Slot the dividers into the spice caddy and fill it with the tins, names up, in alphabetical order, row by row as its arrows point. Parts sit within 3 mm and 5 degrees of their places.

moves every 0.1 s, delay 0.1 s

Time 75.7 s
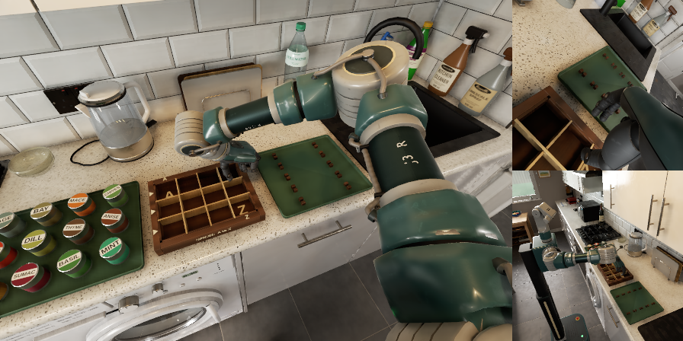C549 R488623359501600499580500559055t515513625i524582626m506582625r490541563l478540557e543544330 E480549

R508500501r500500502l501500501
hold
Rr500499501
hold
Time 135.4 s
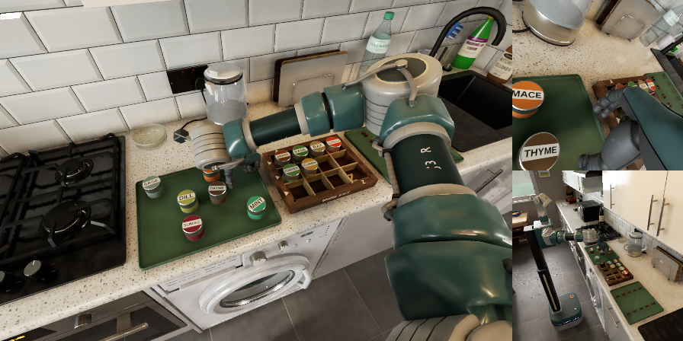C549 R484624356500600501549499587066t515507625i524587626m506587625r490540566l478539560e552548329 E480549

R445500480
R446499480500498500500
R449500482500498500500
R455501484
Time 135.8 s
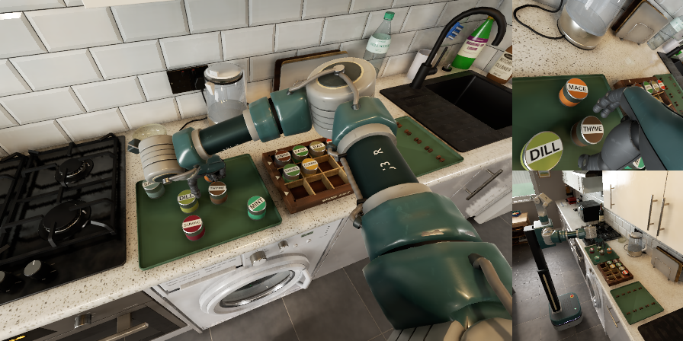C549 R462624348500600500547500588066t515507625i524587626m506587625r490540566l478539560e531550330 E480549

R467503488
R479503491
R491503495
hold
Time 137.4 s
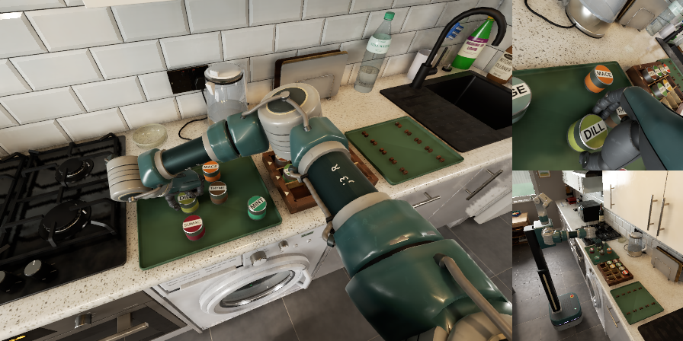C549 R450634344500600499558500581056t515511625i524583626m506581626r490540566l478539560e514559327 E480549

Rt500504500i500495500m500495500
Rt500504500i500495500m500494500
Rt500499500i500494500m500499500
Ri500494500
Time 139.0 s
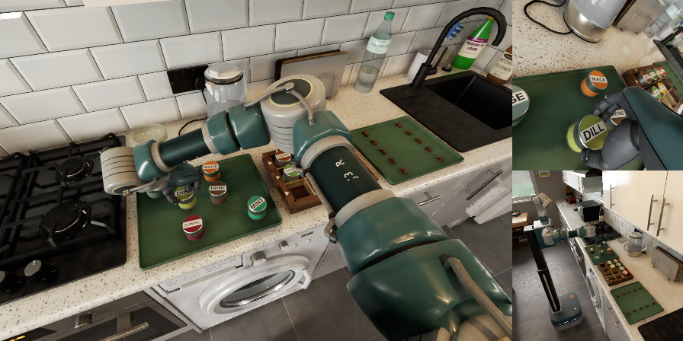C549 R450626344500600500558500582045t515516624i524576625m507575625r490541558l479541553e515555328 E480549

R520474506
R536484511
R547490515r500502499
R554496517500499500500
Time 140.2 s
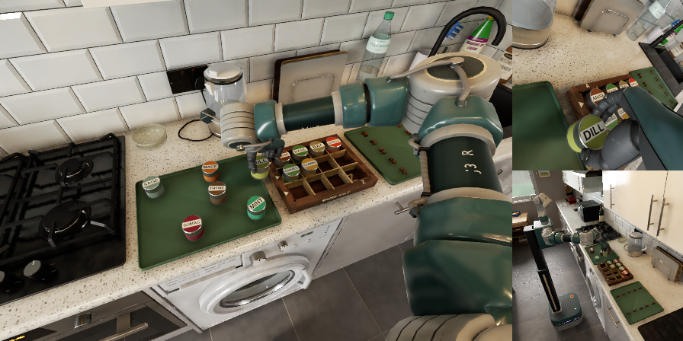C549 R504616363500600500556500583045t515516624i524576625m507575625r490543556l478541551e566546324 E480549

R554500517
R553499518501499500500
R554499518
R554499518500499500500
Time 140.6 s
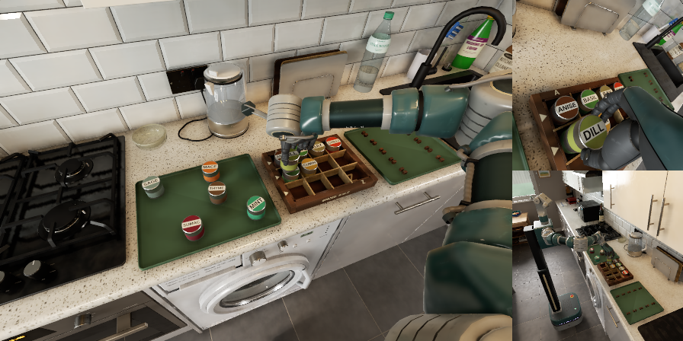C549 R526616370500600500555500583045t515516624i524576625m507575625r490543556l478541551e583547315 E480549

R553500517500499500500e529501475
R549500516
R543500514
R532502510
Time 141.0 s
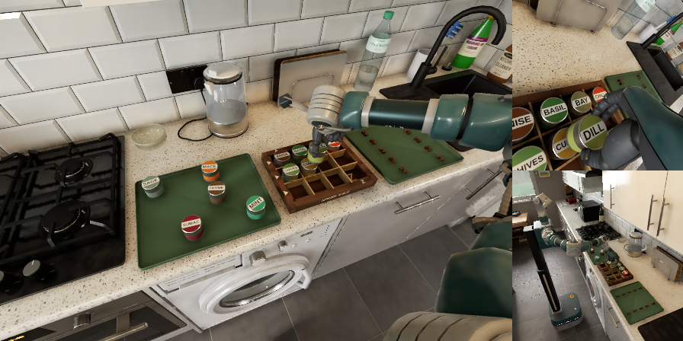C549 R547616378500600500554500584045t515516624i524576625m507575625r490543556l478541551e595547305 E480549

R520503507
R509502503
hold
hold
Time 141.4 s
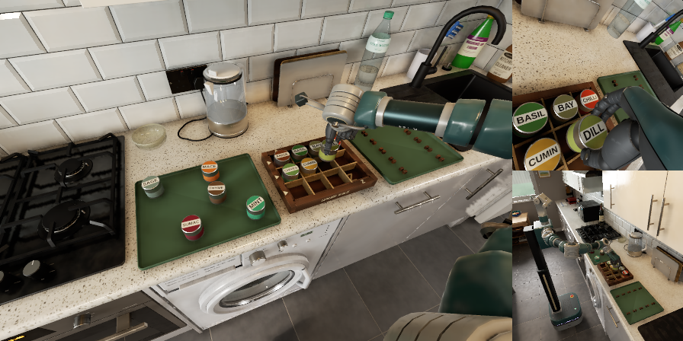C549 R555618380500600500554500584045t515516624i524576625m507575625r490543556l478541551e599549301 E480549

hold
R500506498
R501514498500500499500
R501522499
R501526499
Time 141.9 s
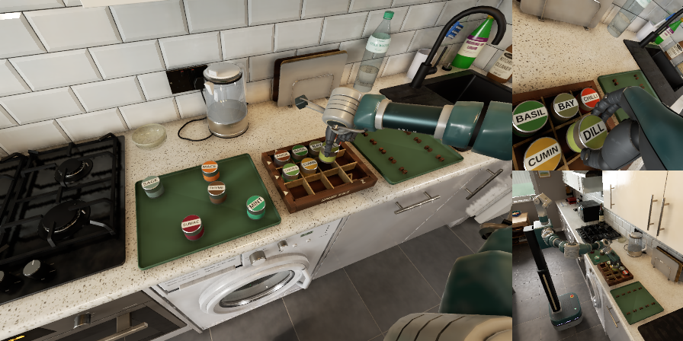C549 R555620380500600500555500584045t515516624i524576625m507575625r490543556l478541551e599550302 E480549

R501526498
R500521498
R499513499
R499507499t501514498i499493499m499493498
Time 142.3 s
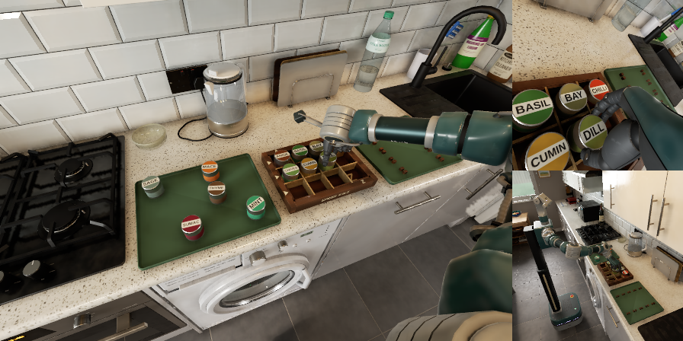C549 R556630380501600500554500584045t515516624i524576625m507575625r490543556l478541551e597552303 E480549

Rt500505500i500498500m500498500
Rt500499500i500501500m500501500
Rt500499500i500501500
Rt500499500i500502500m500502500
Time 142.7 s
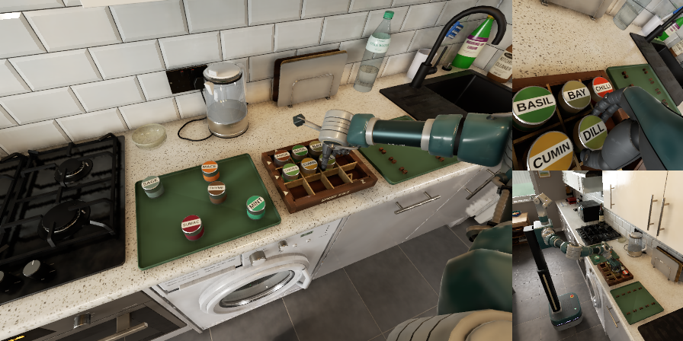C549 R556633381501600500554500584047t515514625i524577626m506576626r490543556l478541551e597553304 E480549

Rt500498500i500502500m500502500
Rt500495500i500506500m500507500r500499501l500499501
Rt500495500i500506500m500508500r500499502l500499504
Rt500497500r500498506l500499503
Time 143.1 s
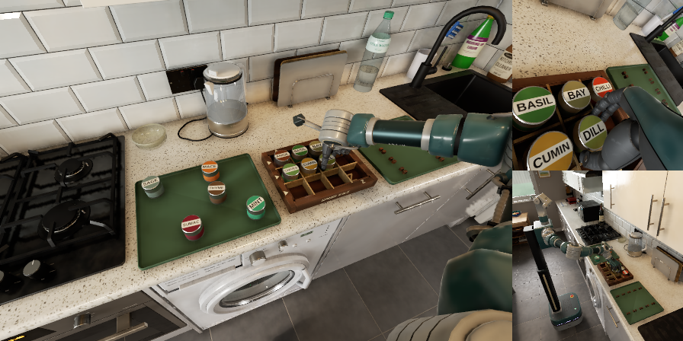C549 R556632381501600500554500584054t515511625i524580626m506579625r490543556l478541552e597553304 E480549

Ri499502500r500499504l501499506
R499495498r500499507l501499504
R499488498l501499504
R496482498r500499503
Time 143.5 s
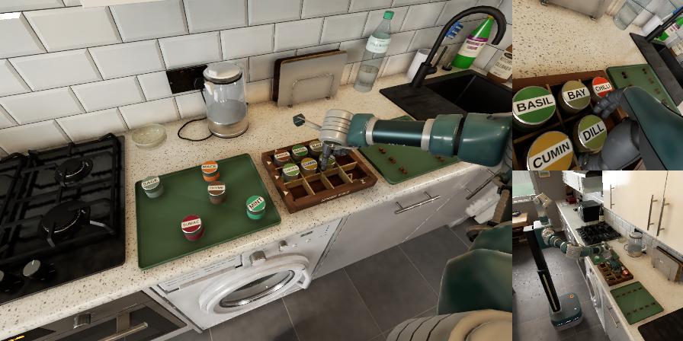C549 R556632381501600500554500584062t515508625i524585626m506585625r490541562l478539558e597553304 E480549

R492481498r500500501
R480483497500501500500t500498500i500502500m500502500r500500501
R465488496500502500500e481492518
R452492495500504500500
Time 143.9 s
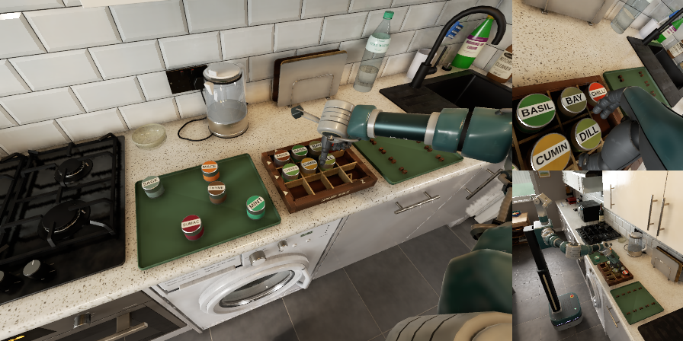C549 R552625380501600500555500584063t515508625i523585626m506586625r490540566l479539560e596551304 E480549

R446496494500505499500m500501500
R444498494500505499500
R444499494500505500500
R444499494500505500500
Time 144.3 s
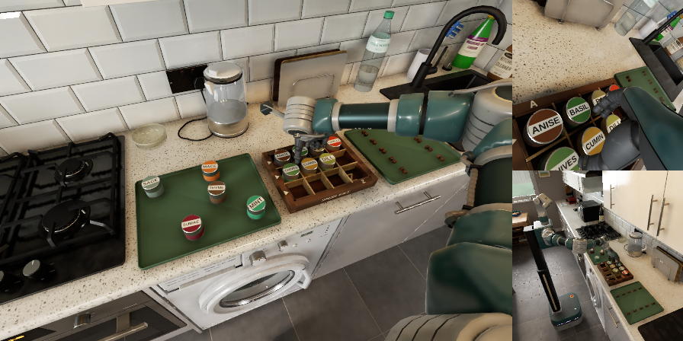C549 R532623378501600500560499580066t515506625i523587626m506587625r490540566l479539560e583548315 E480549

R444499493500505500500
R443500493500505500500
R443499494501505500500
R443499494501505500500
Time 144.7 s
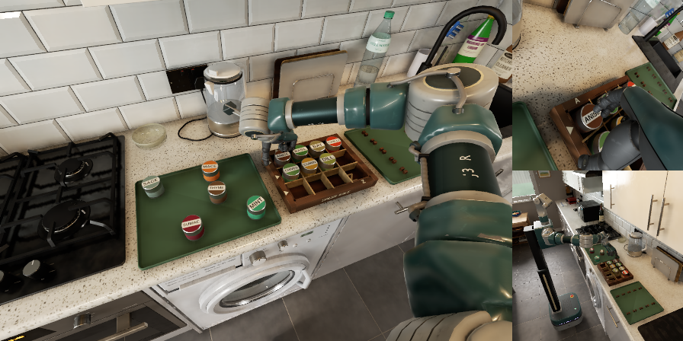C549 R510623376501600500565500576066t515506625i523587626m506587625r490540566l479539560e565549325 E480549

R444499494500506501500
R443499494500506501500e446504508
R443499494500505500500e442505505
R445499494501504500500e445504501
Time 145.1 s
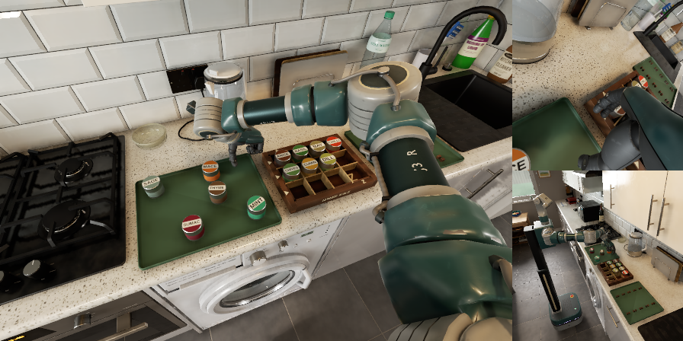C549 R487623374500600500571500570066t515506625i523587626m506587625r490540566l479539560e544551330 E480549

R450500494501504500500e450507498
R461501495
R473502496
R485502498
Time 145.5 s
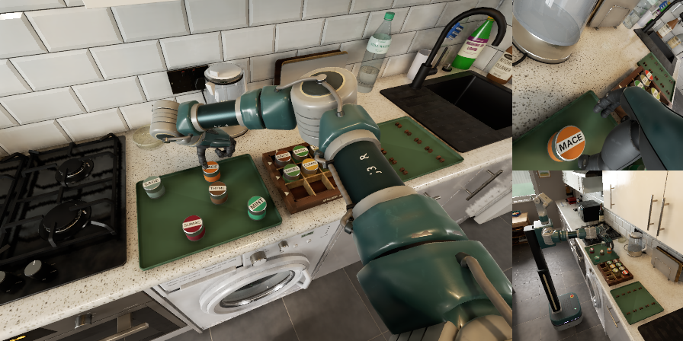C549 R466625372501600500575500566066t515506625i523587626m506587625r490540566l479539560e522554329 E480549

R494501498
hold
hold
R498504498
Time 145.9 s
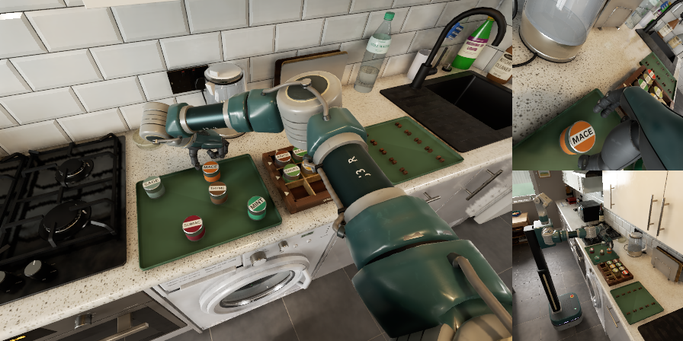C549 R463625372500600500575500566066t515506625i523587626m506587625r490540566l479539560e521555329 E480549

R497509498
R497517498500499500500
R498520499t500502500i500498500m500497500
R500518499t500504500i500496500m500495500
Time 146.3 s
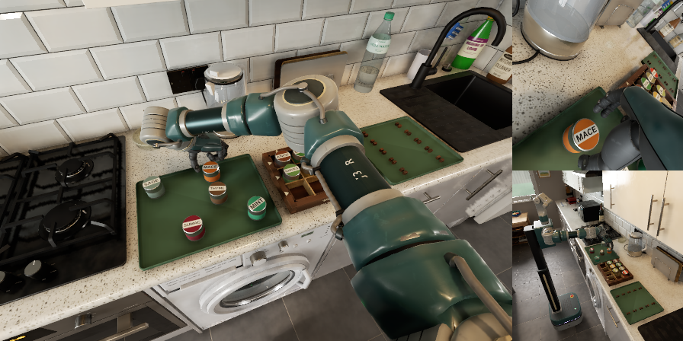C549 R463630372500600500574500567066t515506625i523587626m506587625r490540566l479539560e519558329 E480549

R500512498m500495500
R499505498t500504500i500496500m500495500
R499501498t500504500i500495500m500495500
Rm500495500
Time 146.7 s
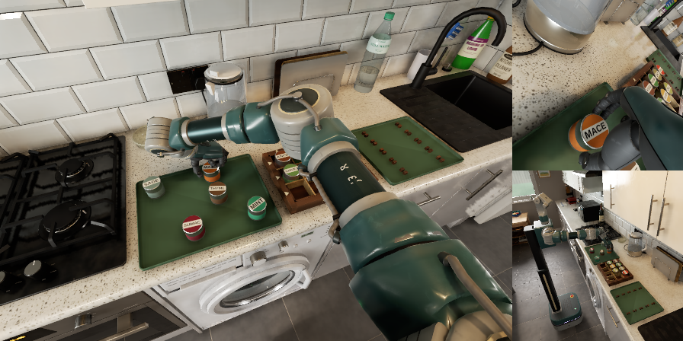C549 R463634372500600500574500567057t515510625i523582626m506582625r490540566l479539560e518560328 E480549

Rt500504500i500495500m500495500
Rt500504500i500495500m500501500
Rt500504500i500494500m500502500
Rt500502499i500498499m500498499
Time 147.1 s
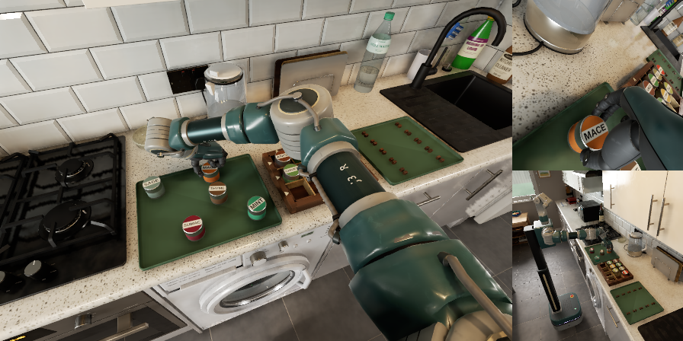C549 R463634372500600500574500567049t515514625i524577626m506578626r490540566l479539560e518560328 E480549

Rt501509499i500496499m500493499r500500498l500500498
Rt501516498i499493499m500490498r500500497l501500497
Rt501518497i499492499r500500497
Rt501518497i499490499m500491498r500500497l501501497
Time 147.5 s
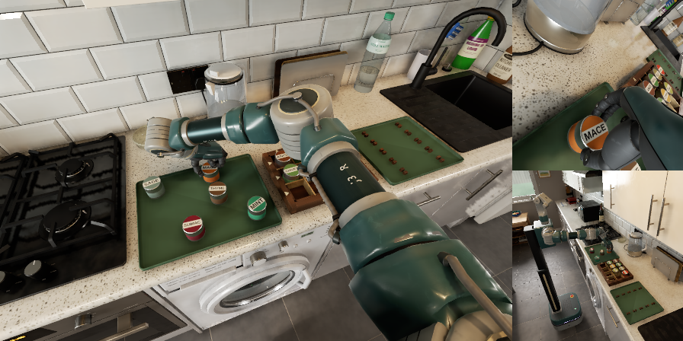C549 R463634372500600500574500567046t515515624i524576625m506576625r490540564l479539558e518560328 E480549

Rt501518497r500500497
Ri499490498r500500497l500500498
R500498499r500500497l500500498
R500492499
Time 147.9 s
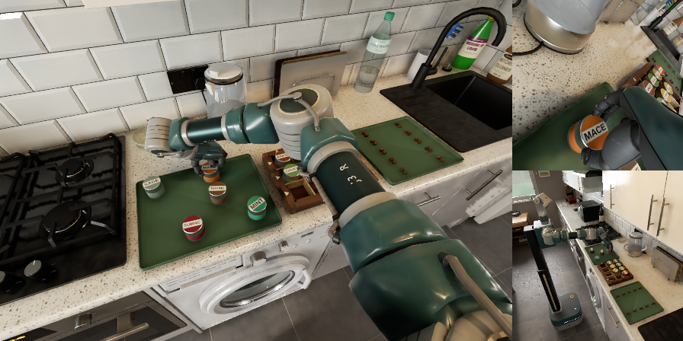C549 R463634372500600500574500567045t515516624i524575626m506576625r490540561l479540555e518560328 E480549

R500484499r500501497l500501498
R499473498
R501466499
R510466500t502518497r499501499l500501499
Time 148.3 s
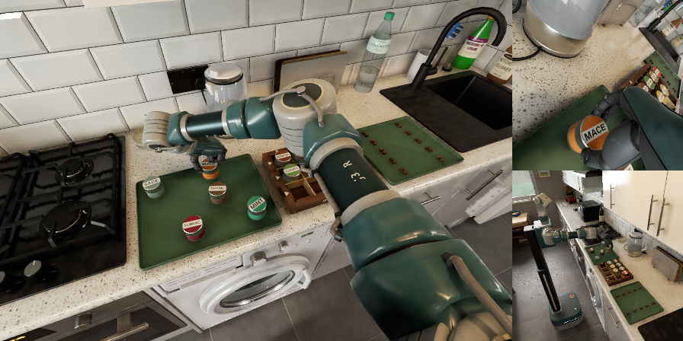C549 R463629372500600500574500567045t515515624i524575625m506575625r490541557l479540552e520557329 E480549

R521473501500499500500
R536482503500498500500
R548489505500497500500r500502499
R555495506499496500500
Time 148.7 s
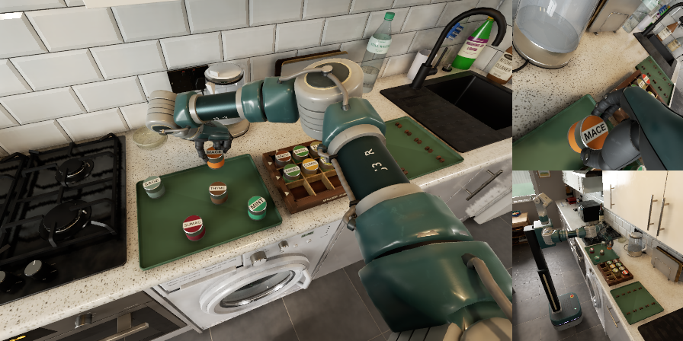C549 R471618373500600500573500568045t516515624i524575625m506575625r490542557l478541551e529550330 E480549

R556498505499495500500
R555500505500496500500
R555500505500496500500
R555499505500496500500
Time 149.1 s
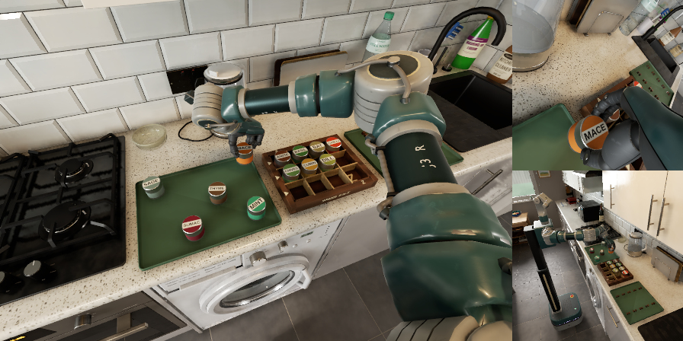C549 R495617376500600500569500573045t516515624i524575625m506575625r490543556l478541551e556547327 E480549

R555499505500496500500
R555499505500496499500
R555499506500495499500
R555500506500495500500
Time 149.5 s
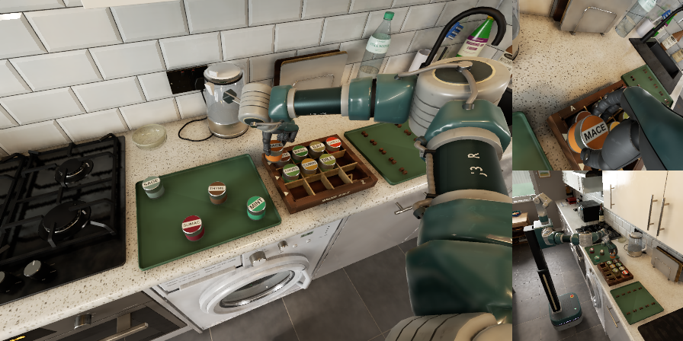C549 R515617379500600500565500576045t516515624i524575625m506575625r490543556l478541551e571547322 E480549

R555500506500496500500
R555499506500496500500
R555499506500496500500
R555499506501496500500
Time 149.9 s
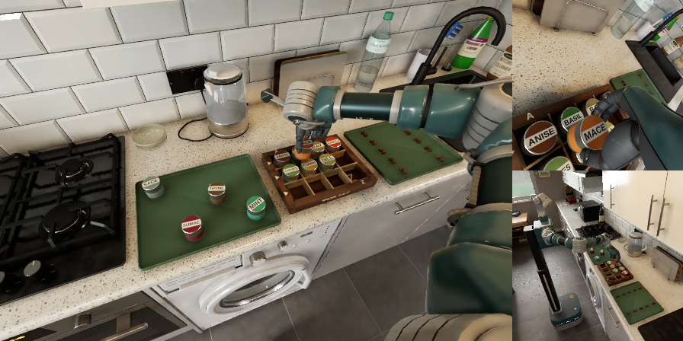C549 R538617382500600500560500580045t516515624i524575625m506575625r490543556l478541551e587548312 E480549

R555499506501496500500
R551499505500496500500
R545500504
R532502503501499500500
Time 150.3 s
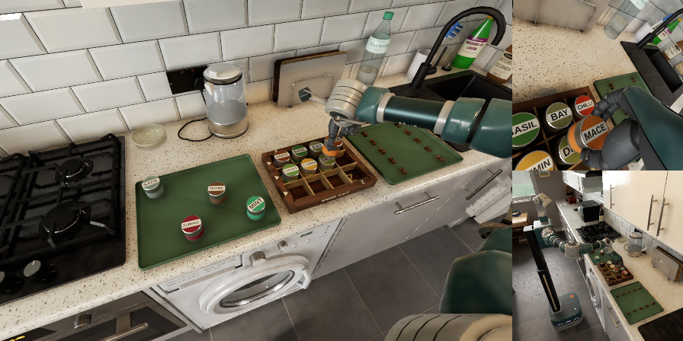C549 R562617385500600500555500584045t516515624i524575625m506575625r490543556l478541551e601551299 E480549

R519503502
R508502500
R502500499
hold
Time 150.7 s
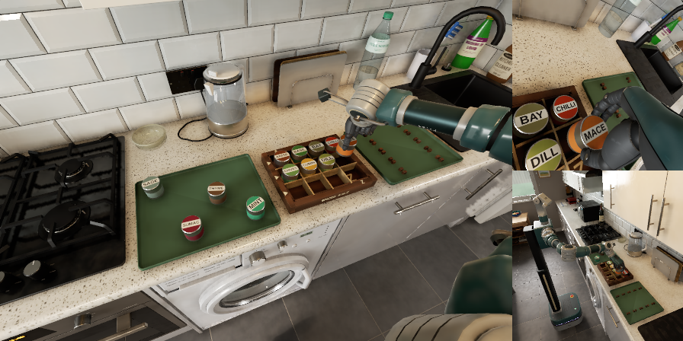C549 R569618386500600500554500584045t516515624i524575625m506575625r490543556l478541551e603551296 E480549

hold
R500506499500499499500
R501514500499499498500e495500506
R501523500499499498500e494500507
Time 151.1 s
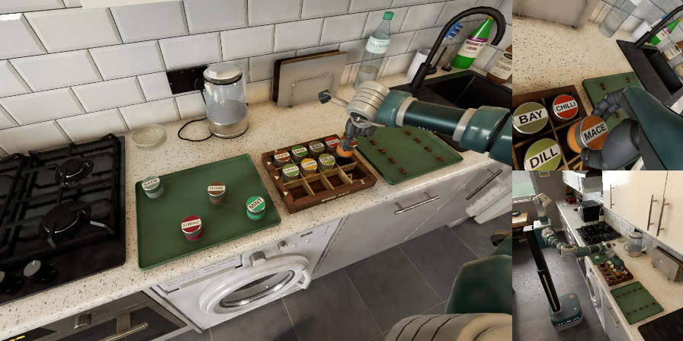C549 R570620386501600500554500584045t516515624i524575625m506575625r490543556l478541551e603552297 E480549

R500527500500499498500
R500527498
R500522498
R500514498
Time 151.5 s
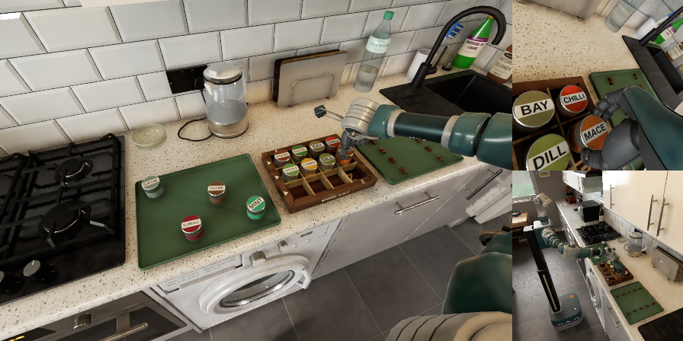C549 R570630386503600500553499585045t516515624i524575625m506575625r490543556l478541551e600552299 E480549

R499508498t501514498i499493499m500493498
Rt500505500i500498500m500498500
Rt500499500i500501500m500501500
Rt500499500i500501500m500501500
Rt500498500i500502500m500502500
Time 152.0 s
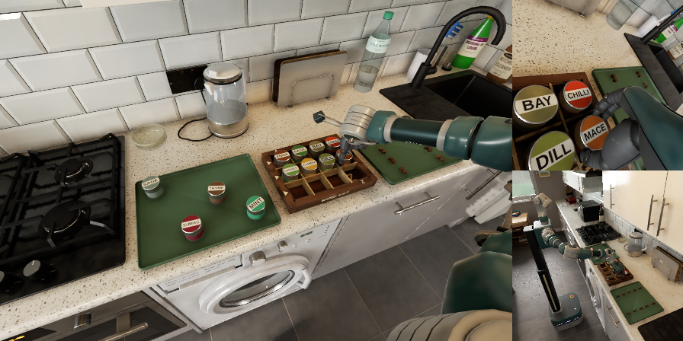C549 R570633386503600500553499585049t515513625i524577625m506577625r490543556l478541551e600553300 E480549

Rt500498500i500502500m500502500
Rt500495500i500506500m500506500r500499501l500499501
Ri500507500m500507500r500500503l500499504
Rr500499504l500499503
Rt500499500r500497505l501499506
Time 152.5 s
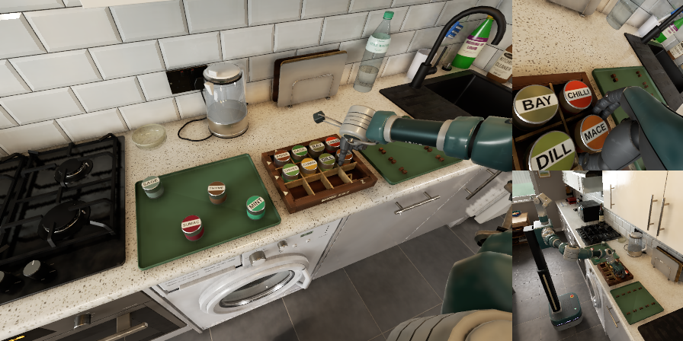C549 R570633386503600500553499585060t515509625i524584625m507584625r490543558l478540554e600553300 E480549

R500494499r500498505l501499504
R500487499i499500500r500499505l501499504
R496481497r500500502
R490479492r500500502
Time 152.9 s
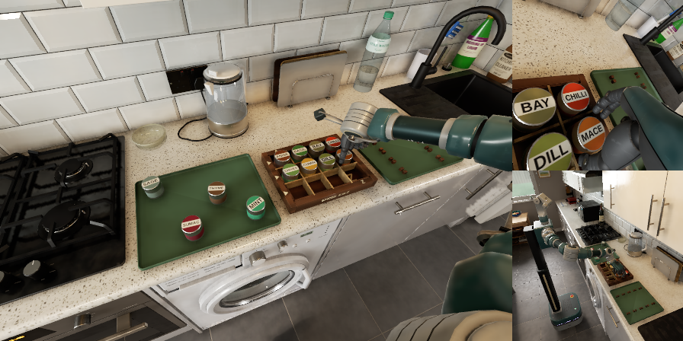C549 R571631386503600500553499585062t515508625i524585625m507585625r490540564l479539559e600553300 E480549

R479482485500498500500t500498500i500502500m500503500
R466487477500496501500
R455493470500494501500m500502500
R451497467500492501500i500501500
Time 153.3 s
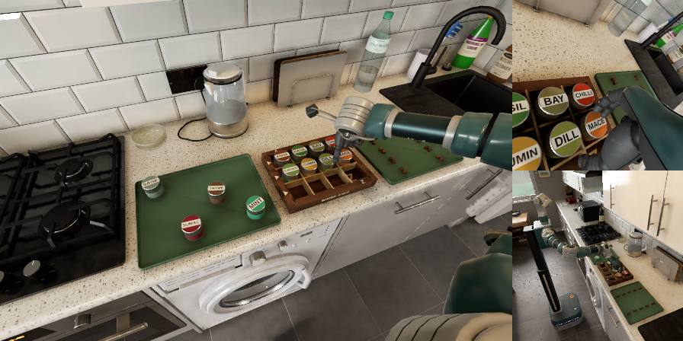C549 R561624380502600500550499587065t515507625i524586625m507587625r490540566l479539560e601552298 E480549

R449499465499491500500e493496508
R449499466499492500500
R449499466499492501500
R450500465499492501500
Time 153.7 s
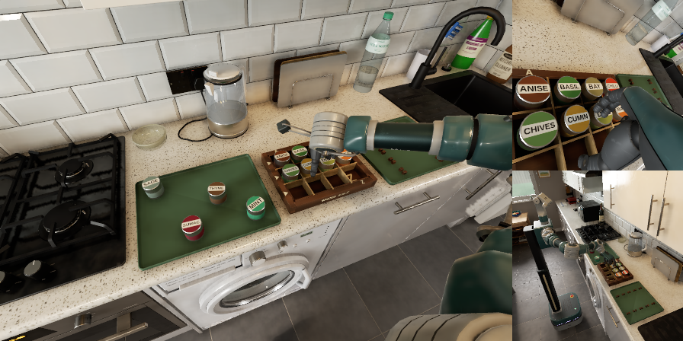C549 R540624367502600500540499592066t515506625i524587625m507588625r490540566l479539560e599551301 E480549

R450499465500492501500
R450499466500492501500e477497521
R450500466499492501500e473496523
R450500466499492500500e468496525
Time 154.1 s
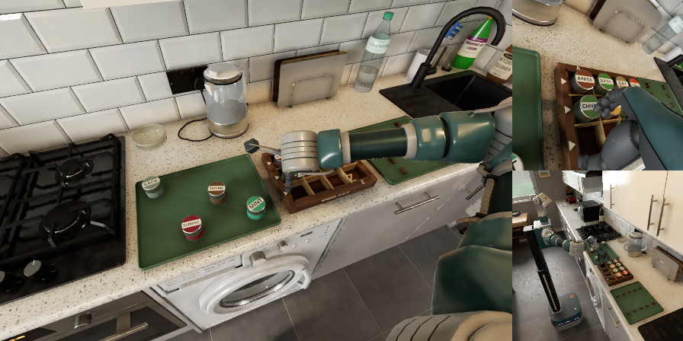C549 R520624354501600500529499596066t515506625i524587625m507588625r490540566l479539560e591551309 E480549

R452500467500492500500
R455501469500493500500
R464502474
R474503482499498500500
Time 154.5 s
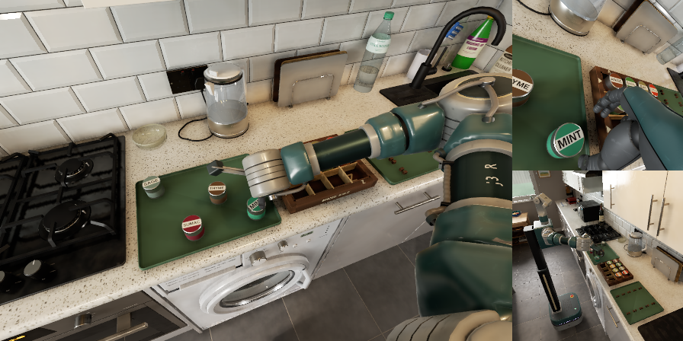C549 R500625340500600500519500598066t515506625i524587625m507588625r490540566l479539560e574551321 E480549

R486503489
R494501495500499501500
hold
hold
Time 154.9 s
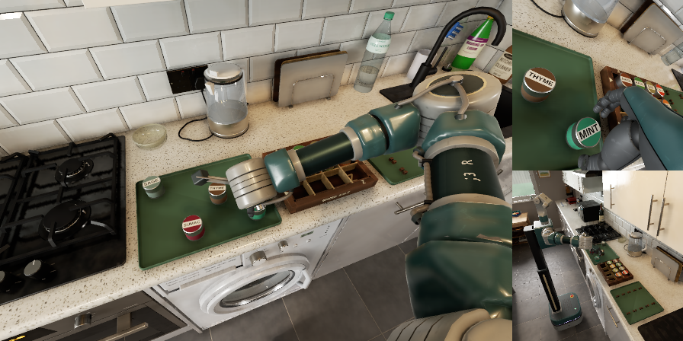C549 R497625338500600500518500598066t515506625i524587625m507588625r490540566l479539560e571551323 E480549

R502508502
R504516504500501499500t500502500i500498500m500497500
R504521503t500505500i500495500m500495500
R502519501m500495500
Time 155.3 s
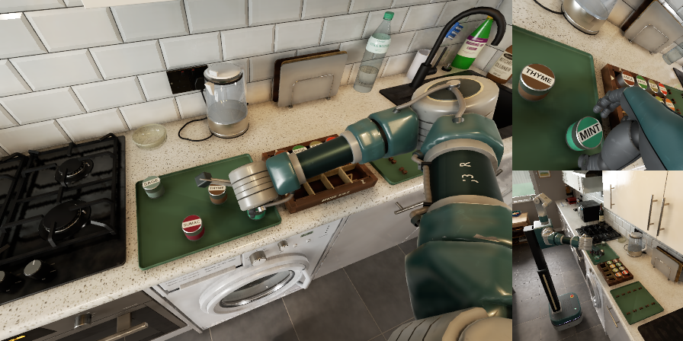C549 R498630339500600500519500598064t515507625i524586625m507586625r490540566l479539560e571553323 E480549

R500512499t500504500i500495500m500495500
R500504499t500504500i500495500m500495500
Rt500504500i500495500m500495500
Rt500504500i500495500m500495500
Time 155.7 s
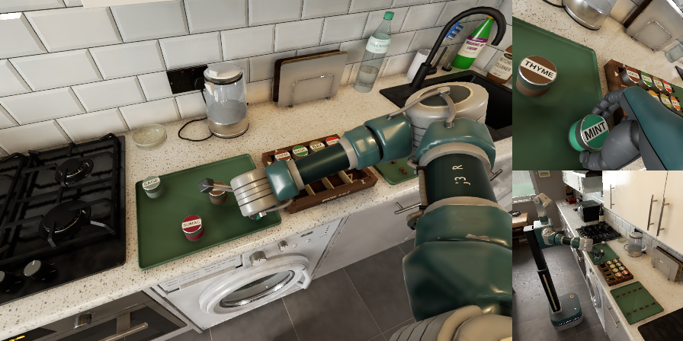C549 R498634339500600500519500598052t515513625i524579625m507579625r490540566l479539560e570556323 E480549

Rt500504500i500495500m500495500
Rt500501500i500499500m500499500
Rt500508499i500498499m500497499r500500499l500500499
Rt501515498i499495499m500495498r500500497l500500497
Rt501518497i499492499m500492498l501500497
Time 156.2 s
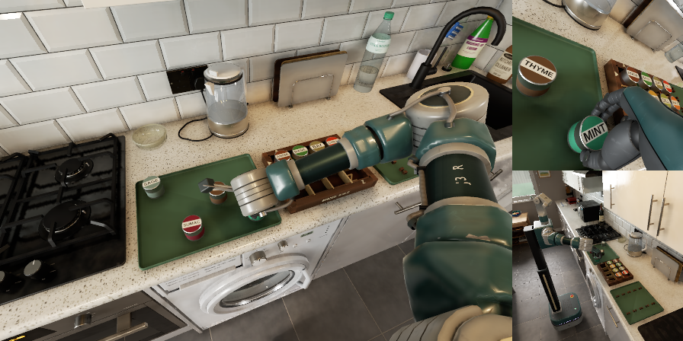C549 R498634339500600500519500598048t515514625i524577625m507577626r490540565l479539559e570556323 E480549

Rr500500497l501501497
Rt501518497i499490499m499490498r500500497l501501497
Rt501517497
R499498499r500500497l500500498
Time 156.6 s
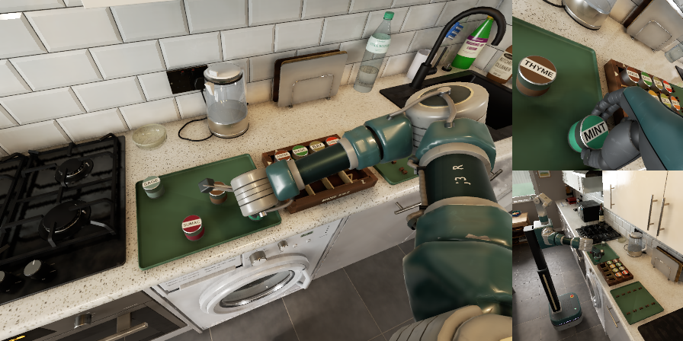C549 R498634339500600500519500598045t515516624i524576625m506576625r490540561l479540555e570556323 E480549

R499493499
R499485499t501518497r500501497l500500498
R499475499
R500468499
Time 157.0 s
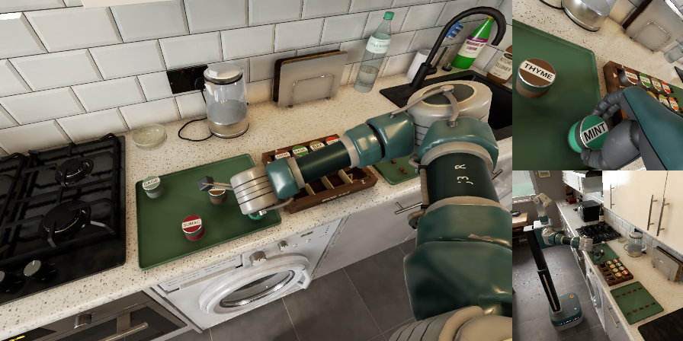C549 R498631339500600500519500598045t515516624i524576626m506576625r490540558l479540553e571554323 E480549

R505470501500502500500r499501499l500501499
R513475506500505500500
R526483512500510500500e522490487
R537488518500514500500r500502499l500501499
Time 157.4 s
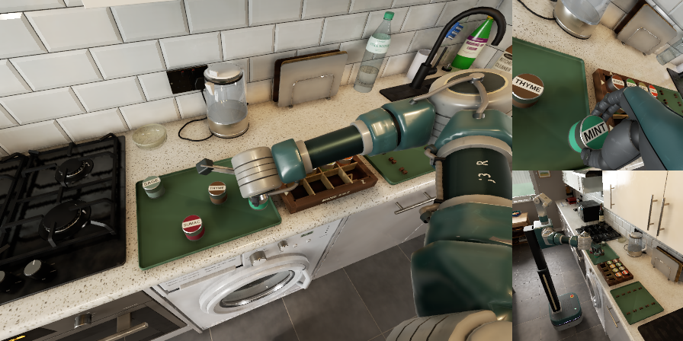C549 R501620341500600500522500598045t515516624i524576626m506576625r490542557l478541552e575549321 E480549

R545494521500517500500
R546497522500517500500
R543500520501516499500
R537501518501514499500
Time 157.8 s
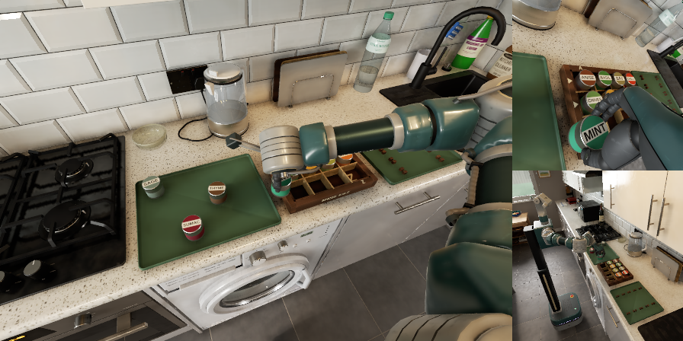C549 R517617349500600499542501591045t515516624i523576626m506576625r490543556l478542551e587548313 E480549

R526503512501509499500
R516503507500504500500
R507503502
R502501500
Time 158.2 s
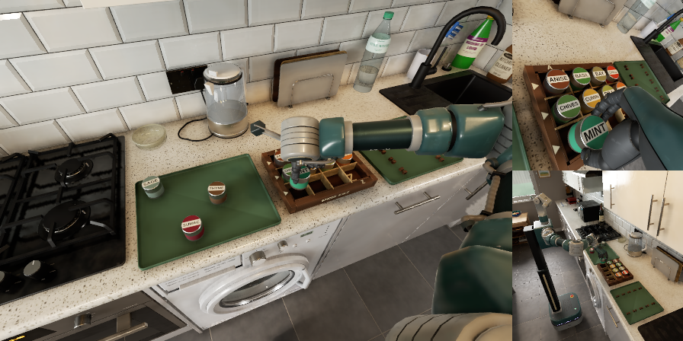C549 R529618355500600500554500584045t515516624i523576626m506576625r490543556l478542551e592549308 E480549

hold
hold
R500506499
R501513499501499500500
